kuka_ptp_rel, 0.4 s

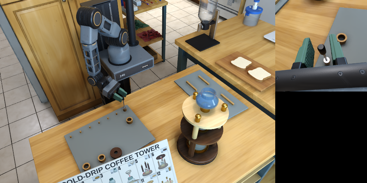R joints 54 38 137 96 70 6, 386 -149 985, 83 44 -34, 47 -88 -1, 33. Torso joints 592. Base. Camera 1201 -455 1837, -65 32 -69, 50 86 -7

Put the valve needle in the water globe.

PTP_REL {A1 0.03, A2 0.13, A3 -0.07, A4 0.00, A5 0.07, A6 -0.05}
GRIP(0.1)
